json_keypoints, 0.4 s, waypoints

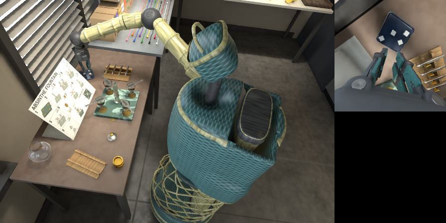R 942 -257 877, 1 0 -100, -49 -87 0, 25. Base. Camera 34 593 1869, 19 -59 -78, -92 -39 7
{"arm": {"points": [941.3, -256.5, 997.4, 952.9, -237.0, 877.5, 931.1, -276.0, 877.4]}, "base": [0.0, 0.0, 0.000]}

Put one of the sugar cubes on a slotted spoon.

{"arm": {"points": [950.2, -268.0, 969.9, 967.8, -253.6, 849.9, 933.7, -282.5, 849.8]}, "base": [0.1, 0.0, 0.000]}
